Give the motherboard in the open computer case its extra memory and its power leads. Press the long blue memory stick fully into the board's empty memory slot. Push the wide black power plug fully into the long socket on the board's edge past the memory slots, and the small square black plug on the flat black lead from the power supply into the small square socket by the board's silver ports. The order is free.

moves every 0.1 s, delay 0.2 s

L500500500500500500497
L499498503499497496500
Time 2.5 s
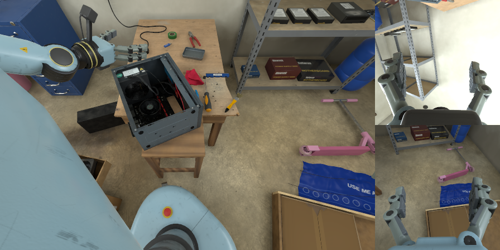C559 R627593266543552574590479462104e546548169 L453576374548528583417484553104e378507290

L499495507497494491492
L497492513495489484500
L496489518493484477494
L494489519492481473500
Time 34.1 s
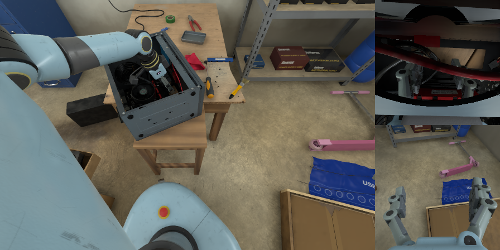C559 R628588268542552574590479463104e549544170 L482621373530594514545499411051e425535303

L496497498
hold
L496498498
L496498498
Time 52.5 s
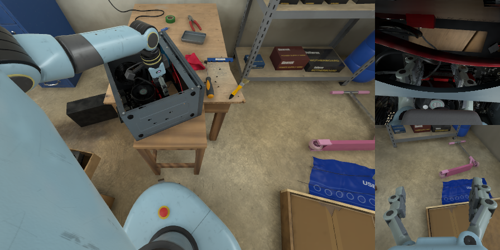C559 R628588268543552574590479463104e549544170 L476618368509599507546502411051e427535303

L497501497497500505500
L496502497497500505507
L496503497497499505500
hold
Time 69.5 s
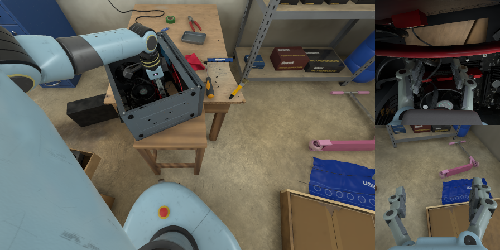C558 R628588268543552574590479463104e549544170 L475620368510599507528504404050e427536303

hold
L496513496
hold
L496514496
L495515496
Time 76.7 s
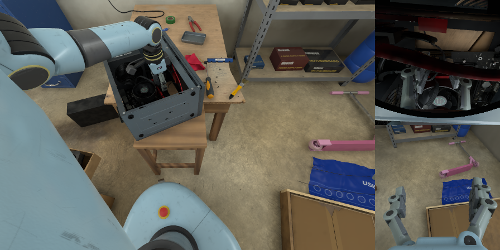C558 R628588268542552574590479463104e549544171 L475618372505600504547501411029e431535307

hold
hold
hold
L496517497
L497511497
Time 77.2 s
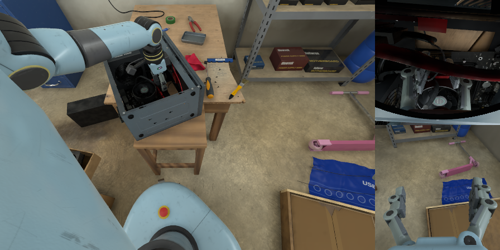C558 R628588268542552574590479463104e549544171 L475618372504600504546501411029e431535307

L499505498
L500500499
L501495500500499501490
L500490500
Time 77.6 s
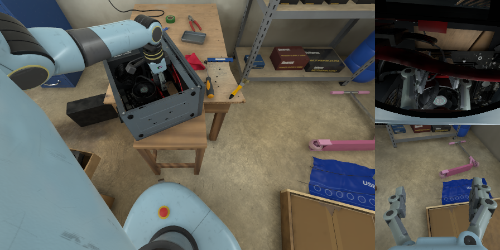C559 R628588268543552574590479463104e549544170 L475617371504600503547500412027e431535307

L500484500501499499505
L500481499501499498509
L499474499501500498500
L498472498
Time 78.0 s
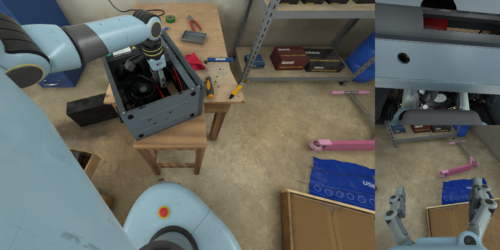C559 R628588268543552574590479463104e549544170 L475612371505600503548501412025e428534307

L498471497501501499500
L499476497
R500499499 L502504500500500500500
hold
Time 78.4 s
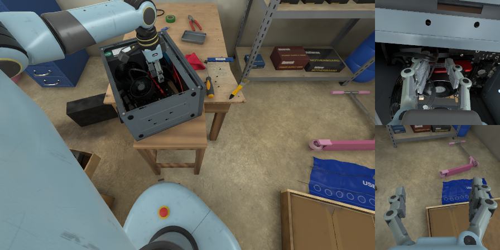C559 R628588268543552574590479463104e549544169 L474603370506600503548500412028e421530308

hold
L500498499
R500500499
hold
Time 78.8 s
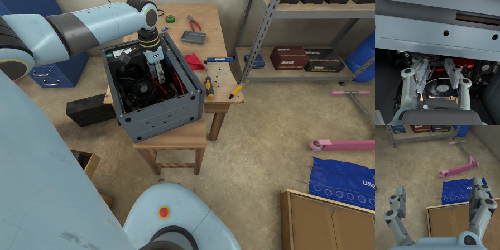C559 R628588268542552574590479463104e549544170 L474606371504600503548501412029e424532307

hold
R500500500 L500500499
L500502499
L501503499
L501504498
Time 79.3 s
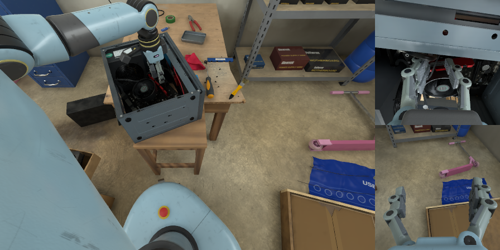C559 R629588268543552574590479463104e549544170 L474607371504600503548501412029e424532307

L501505497
L501506497
L501504498
L500504498
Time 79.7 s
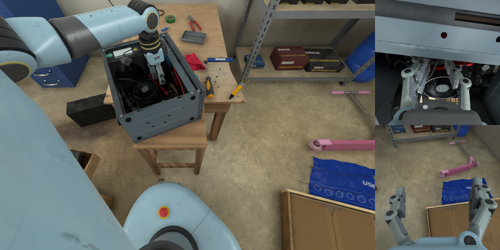C559 R628588268543552574590479463104e549544170 L475609370505600503548501412029e425533307

L500504498
L500504498
L500505497
L500505497
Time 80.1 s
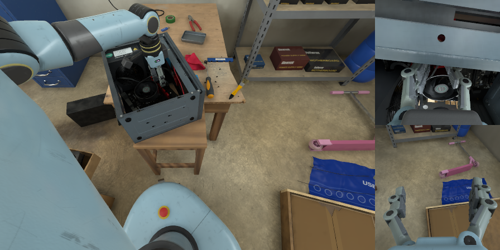C559 R629588268543552574590479463104e549544170 L475611370505600503548501412029e426534306

L500506497
L500507496
L500505496
L500503498
